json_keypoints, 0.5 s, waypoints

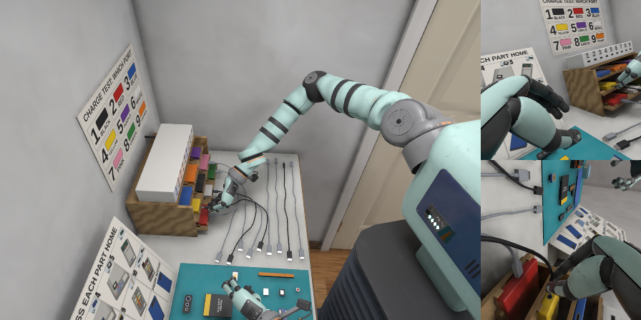R 487 -382 95, 74 -17 -65, 23 97 1, 0, tips 12 32 105, 13 49 106, 6 37 57. L 450 -99 142, 3 -72 -69, -78 42 -47, 26, tips 13 -20 104, 18 -58 105, 4 -58 105. Base. Camera 509 192 875, -14 -69 -71, -98 19 0
{"right": {"points": [399.0, -361.1, 173.8, 485.0, -391.3, 95.2, 489.7, -371.9, 95.4], "thumb": [11.9, 32.1, 105.1], "index": [13.2, 49.2, 105.6], "middle": [5.8, 37.4, 57.1]}, "left": {"points": [446.6, -12.4, 225.3, 432.0, -89.2, 131.4, 467.4, -108.5, 152.7], "thumb": [12.9, -20.2, 104.2], "index": [17.6, -58.5, 105.2], "middle": [3.6, -58.2, 104.7]}, "base": [0.0, 0.0, 0.000]}

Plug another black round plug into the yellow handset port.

{"right": {"points": [406.9, -356.6, 173.6, 487.6, -395.0, 93.0, 494.2, -376.1, 93.0], "thumb": [12.8, 38.9, 103.2], "index": [14.1, 42.6, 104.6], "middle": [5.8, 37.3, 57.2]}, "left": {"points": [446.2, -12.9, 225.6, 431.6, -89.3, 131.4, 467.5, -108.8, 152.9], "thumb": [13.1, -19.8, 104.2], "index": [17.6, -58.7, 105.3], "middle": [3.6, -57.5, 104.7]}, "base": [-0.1, 0.6, 0.000]}
